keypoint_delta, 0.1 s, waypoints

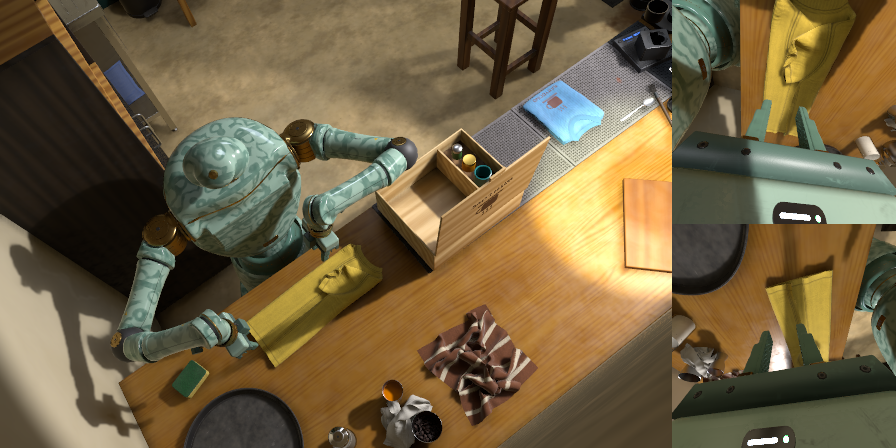R -452 1439 379, 17 98 12, -59 0 81, 35. L -261 1441 624, -17 98 -12, 59 0 -81, 35. Base. Camera 1650, -13 89 44, 99 15 0

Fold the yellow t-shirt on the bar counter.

R500500500500501500500501500 L500500499500501502500500502 B500499500
